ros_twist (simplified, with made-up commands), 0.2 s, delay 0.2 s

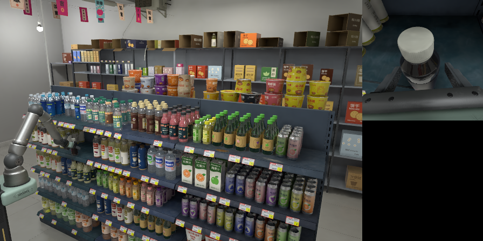R 626 122 66, 79 17 -59, 20 -98 0, 90. Base. Camera -850 -1835 896, 84 48 -25, 50 -87 0

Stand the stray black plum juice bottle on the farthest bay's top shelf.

twist: {linear: {x: 0.000, y: 0.000, z: 0.000}, angular: {x: 0.00, y: 0.00, z: 0.00}}
gripper: {position: 0.049}
cmd_vel: {linear: {x: 0.000, y: 0.000}, angular: {z: 0.00}}
